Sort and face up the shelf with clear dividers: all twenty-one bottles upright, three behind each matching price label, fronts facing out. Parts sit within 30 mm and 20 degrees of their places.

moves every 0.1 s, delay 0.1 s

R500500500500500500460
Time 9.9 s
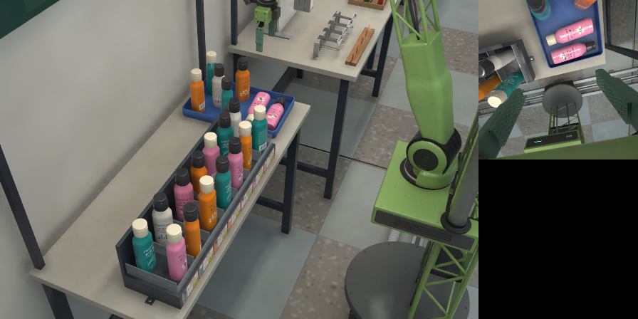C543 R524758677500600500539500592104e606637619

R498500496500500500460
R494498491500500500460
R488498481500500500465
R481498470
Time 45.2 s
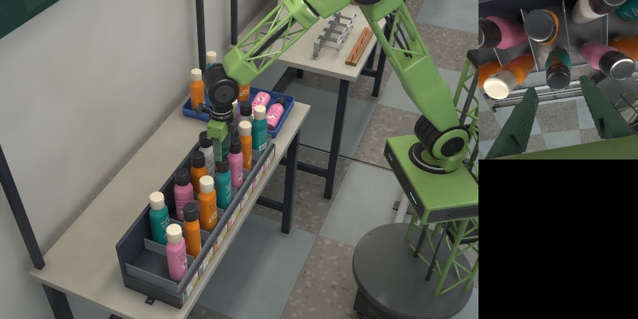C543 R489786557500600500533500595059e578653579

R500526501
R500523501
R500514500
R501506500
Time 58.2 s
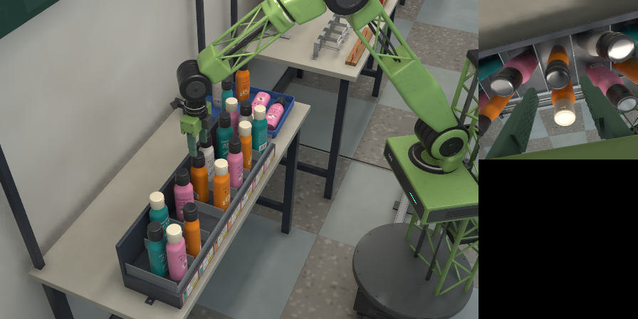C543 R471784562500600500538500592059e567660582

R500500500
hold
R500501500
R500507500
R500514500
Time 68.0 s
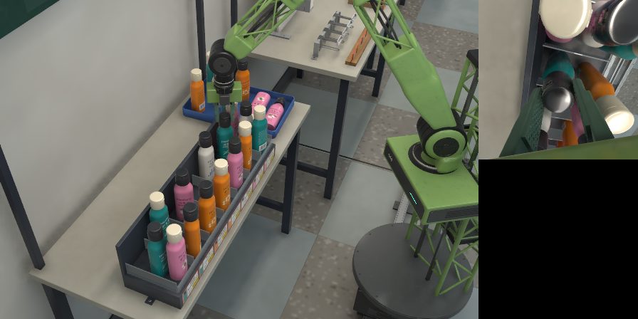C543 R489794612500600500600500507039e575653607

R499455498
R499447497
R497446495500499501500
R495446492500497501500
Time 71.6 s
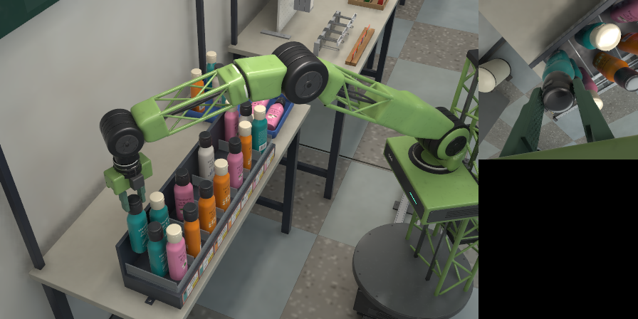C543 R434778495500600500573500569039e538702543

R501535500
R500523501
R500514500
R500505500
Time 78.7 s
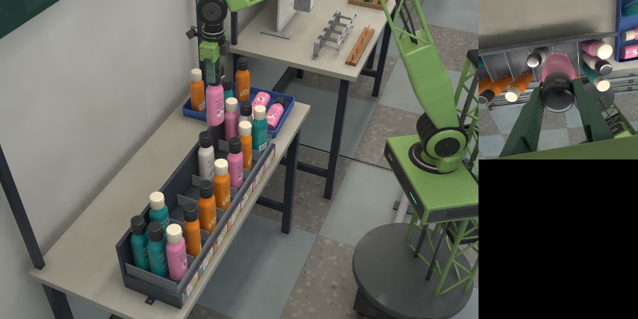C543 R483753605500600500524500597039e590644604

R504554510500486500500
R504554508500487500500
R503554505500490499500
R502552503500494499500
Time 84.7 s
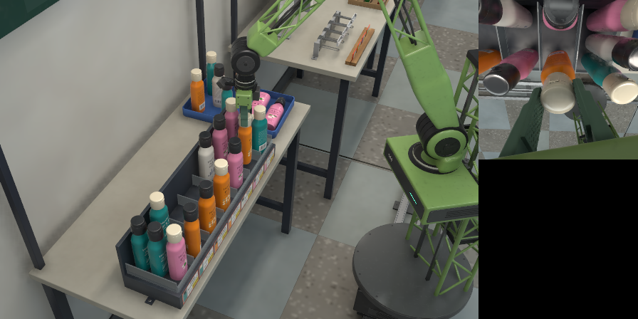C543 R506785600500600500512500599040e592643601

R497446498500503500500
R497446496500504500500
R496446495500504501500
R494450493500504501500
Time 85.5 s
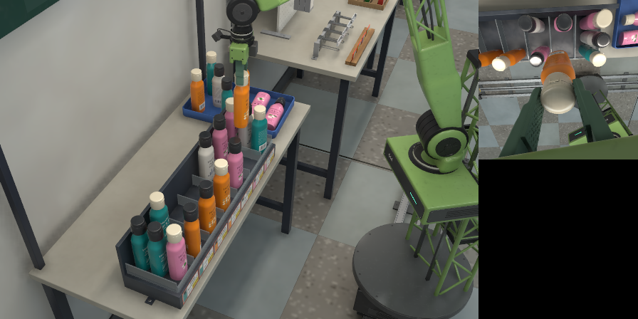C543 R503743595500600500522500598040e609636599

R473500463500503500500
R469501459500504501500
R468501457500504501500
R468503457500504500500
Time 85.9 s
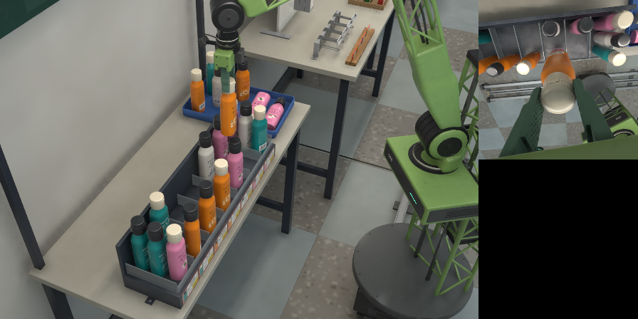C543 R490742577500600500527500596040e597641591

R470508459500504500500
R474512464500504500500
R482520475499503500500
R489528486499503500500
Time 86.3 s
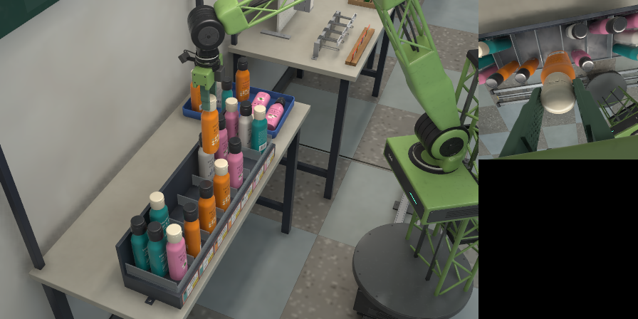C543 R479745562500600501532499595040e587647585

R496538495500503501500
R499547499500503500500
R501551501500503500500
R500553501500503500500
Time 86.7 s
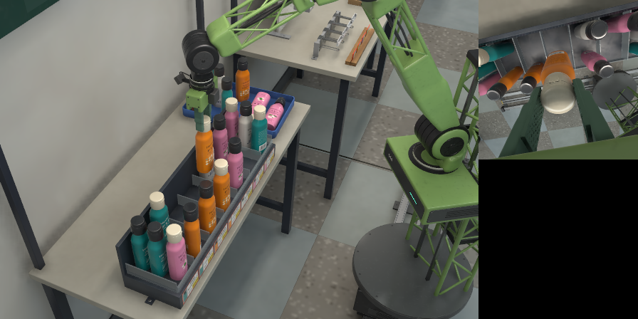C543 R477761558500600500537500593040e580651582

R501552500500503500500
R501550501
R501542501
R501534500
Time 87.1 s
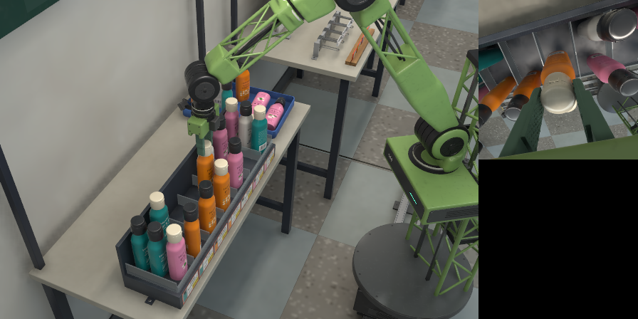C543 R476785558500600500540500592040e571657580

R500523500
R500513500
R501505500
hold
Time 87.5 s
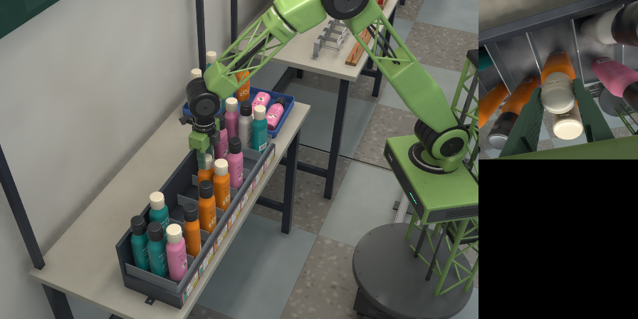C543 R477796558500600500540500592040e565662579

hold
hold
R500499500500500500519
hold
hold
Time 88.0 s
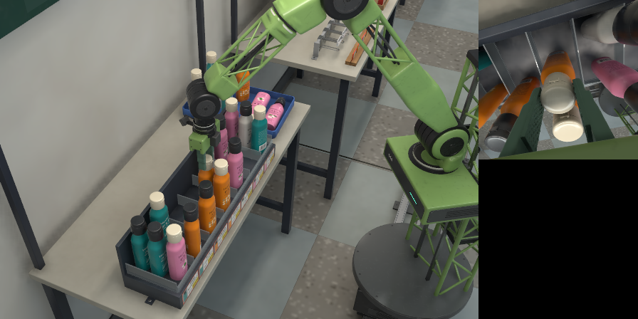C543 R477796558500600500540500592041e565662579

hold
hold
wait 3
R500494500
R500486500
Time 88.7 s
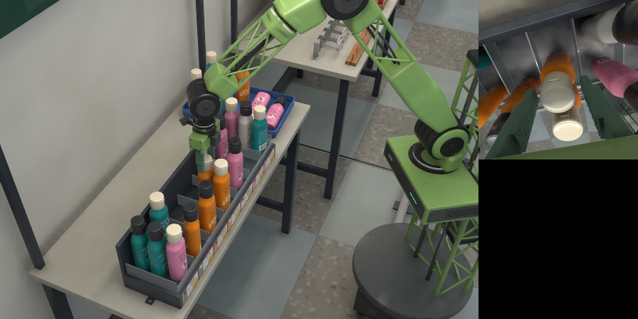C543 R477796558500600500540500592059e565661579

R500475498
R499469493
R497474481
R494483469500499500500
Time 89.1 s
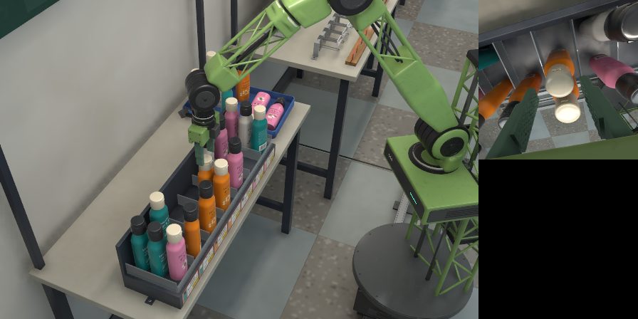C543 R477787557500600500540500592059e570658579

R492494457
R492498452500499500500
R491500449500499500500
R491501449
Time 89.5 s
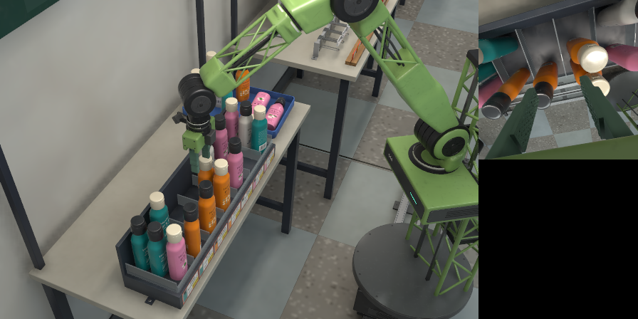C543 R474782540500600500539500592059e569660570

R492501449500499500500
R493501452
R493502459
R494503467499499500500
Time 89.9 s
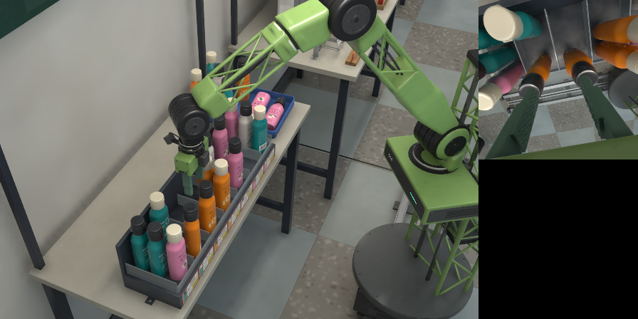C543 R471782518500600501538499593059e565667558

R496503478
R498503486
hold
R499501499
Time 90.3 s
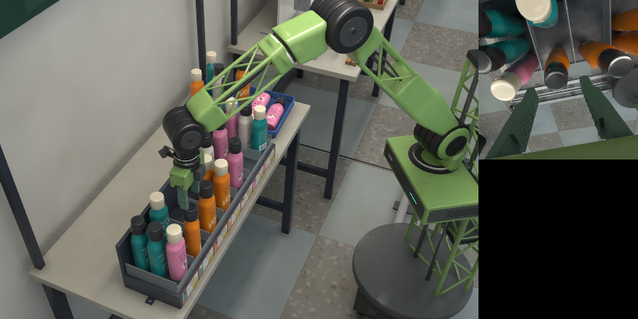C543 R469784507500600500537500593059e563671552

hold
R500500500
R500501500
R500506500
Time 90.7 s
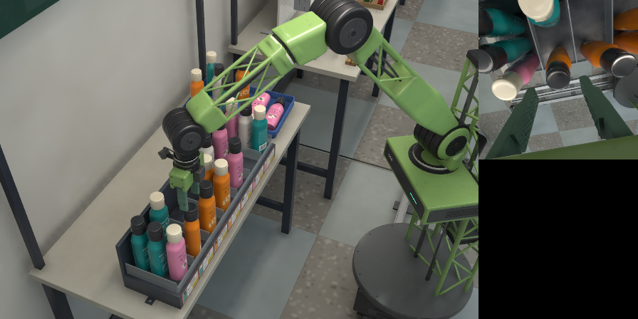C543 R469784507500600500537500593059e563671552

R500514500
R500523500
R500527500
R499522500
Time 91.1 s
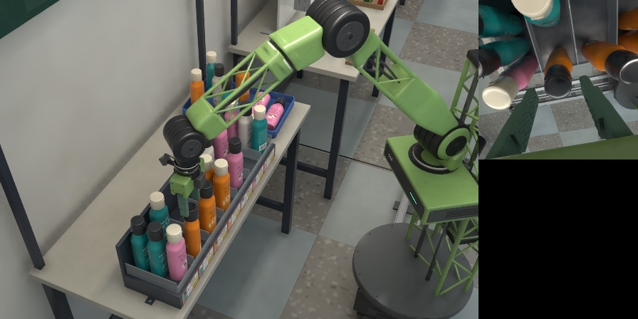C543 R469793507500600500537500593059e560674551

R500514500
hold
R500502500
hold
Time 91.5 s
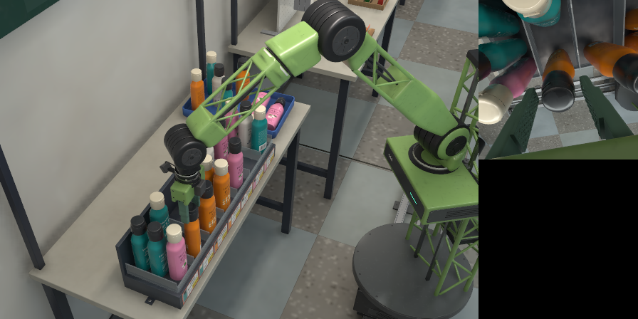C543 R469796507500600500537500593059e559675550

R500500500500500500472
hold
hold
hold
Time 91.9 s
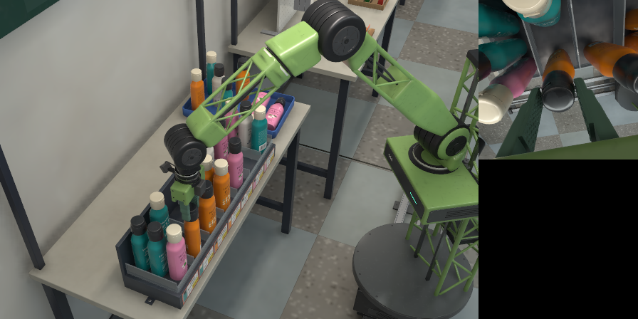C543 R469796507500600500537500593041e559675550

hold
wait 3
R500492500
R500482500
R500466501500496500500
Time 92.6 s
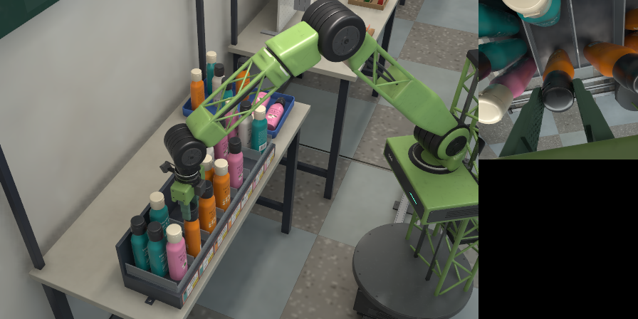C543 R469796507500600500537500593040e559675550

R500455501500490500500
R500454502500477501500
R500460502500465501500
R499467502500461500500
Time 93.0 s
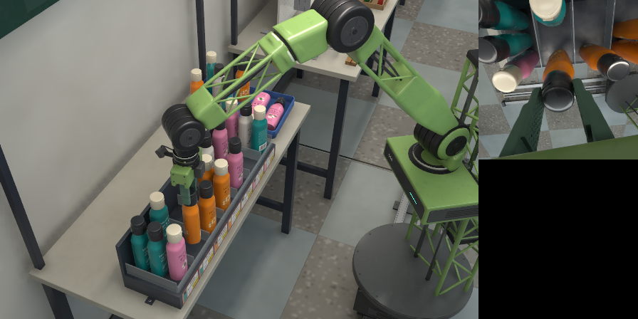C543 R469779508500600500520500598040e565669553

R499470502500460500500
R500472503500460500500
R500473504500460500500
R499472505500460500500
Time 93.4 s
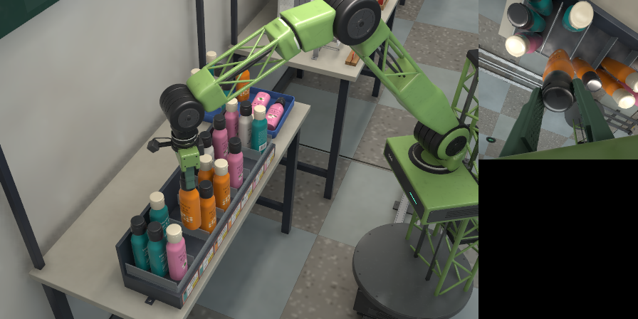C543 R469766509500600500462500592040e568666555

R500472505500460500500
R500472506500460501500
R499474507500460501500
R499474509500460500500
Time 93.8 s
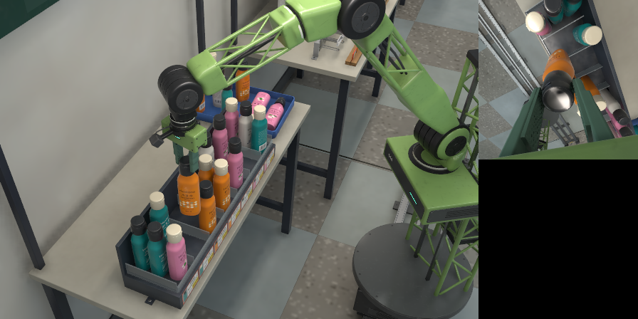C543 R468753512500600500412500548040e571662558

R499475511500460500500
R499476513500461500500
R499480517500462500500
R498488523500462500500
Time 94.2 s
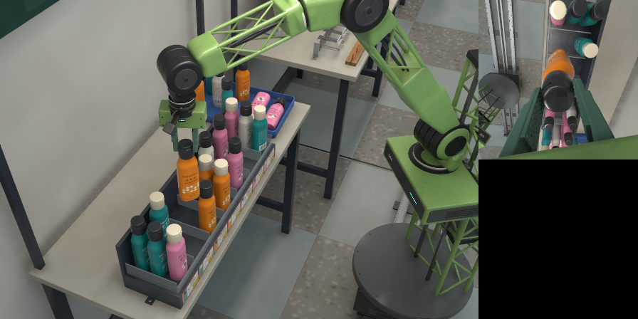C543 R468742517500600500400500491040e573660562

R498493528500463500500
R498499533500471500500
R498505537500481500500
R499515528500491500500
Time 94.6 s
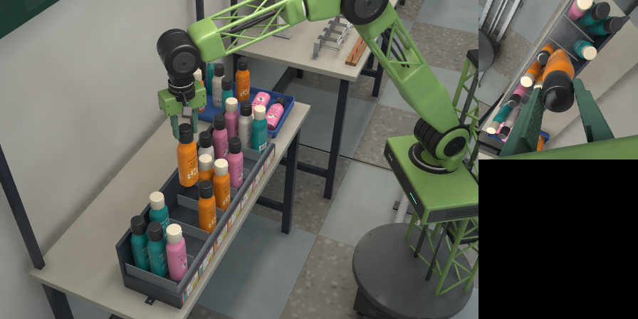C543 R467741527500600500414500449040e574658567

R499525514
R499539503
R500549501
R501554501500500500500
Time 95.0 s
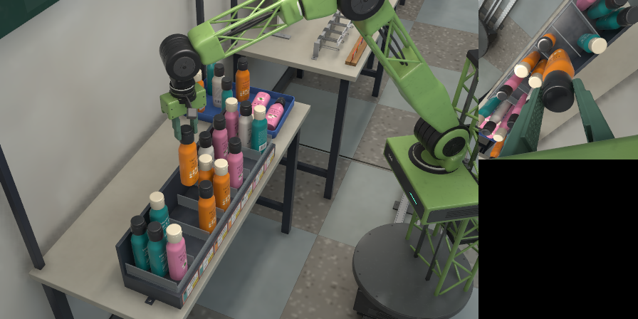C543 R466755535500600500418500442040e571659570

R500555500
R500555500
R500554500
R501548500
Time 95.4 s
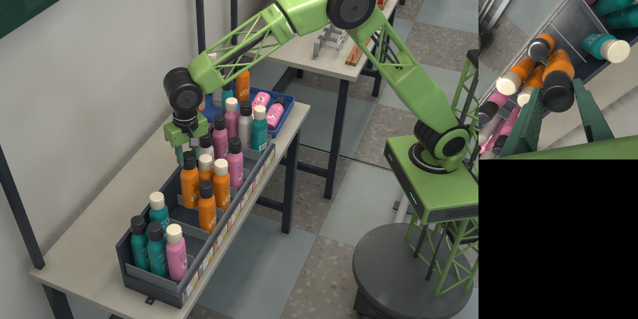C543 R466776535500600500419500442040e566663568

R501540500
R501528500
R500517500
R500506500
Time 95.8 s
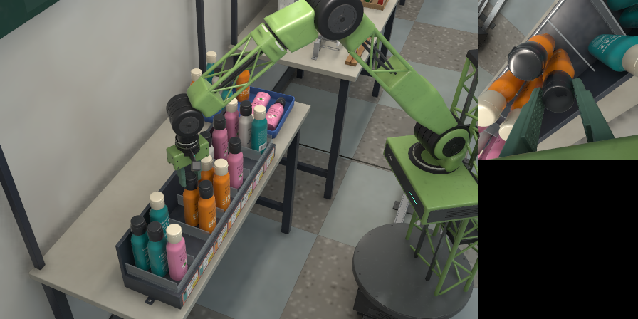C543 R466794535500600500419500442040e559669566

R500501500
hold
hold
R500500500500500500519
hold
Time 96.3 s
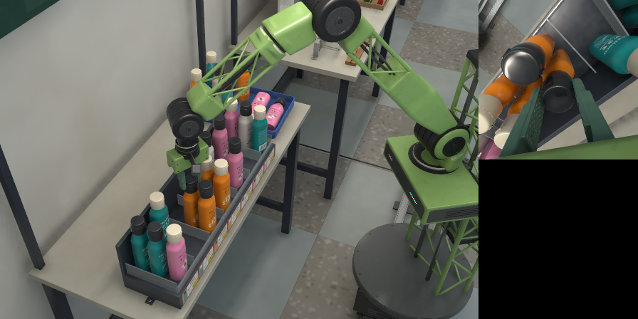C543 R466796535500600500419500442040e558670566

hold
hold
hold
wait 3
R500493500
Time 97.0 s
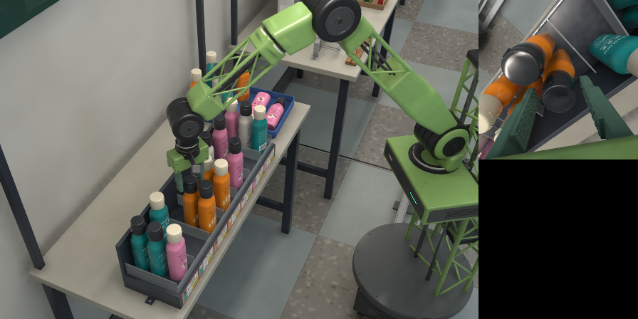C543 R466796535500600500419500442059e558670566

R500484500
R501475501
R502472503
R509477512
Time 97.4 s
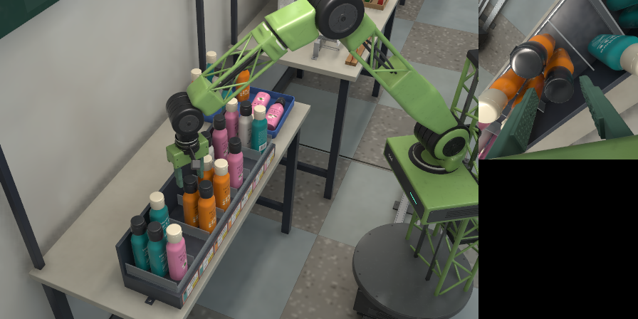C543 R467789536500600500419500442059e562666567

R518486524
R526491535
R532495541
R534497544500501500500
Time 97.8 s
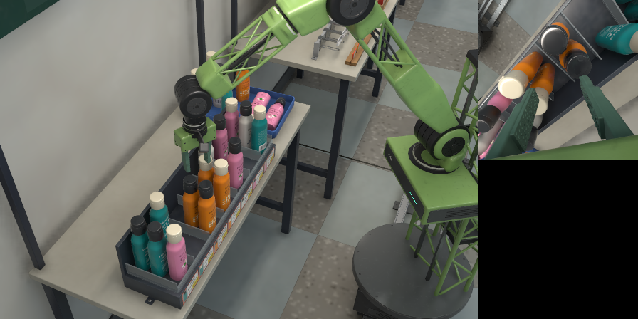C543 R475783547500600500418500442059e571658576

R533499545
R533500545
R532501543
R529501538
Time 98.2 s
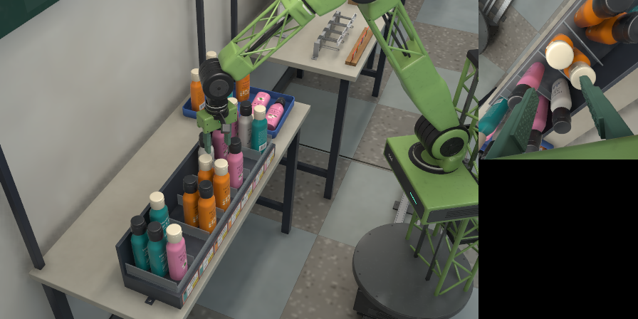C543 R489783567499600499418499443059e582649586

R523502531
R516503521
R509503512
R504502505
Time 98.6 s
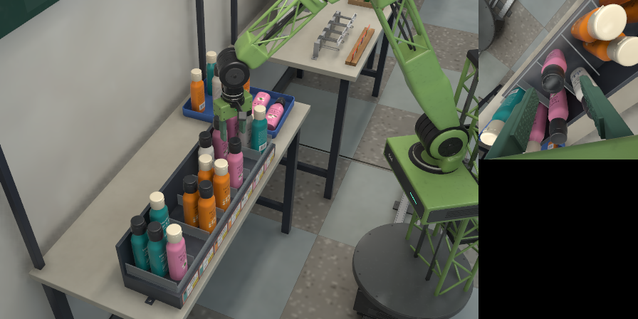C543 R498783578499600499418499443059e586647591

hold
hold
R500499500500501500500
hold
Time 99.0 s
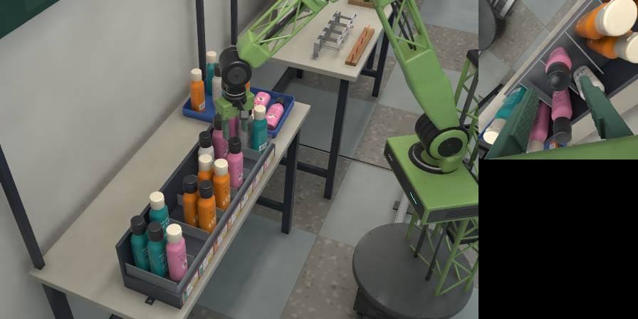C543 R499784579500600500418500443059e587646591

R500500500
R500502500
R500507500
R500513500
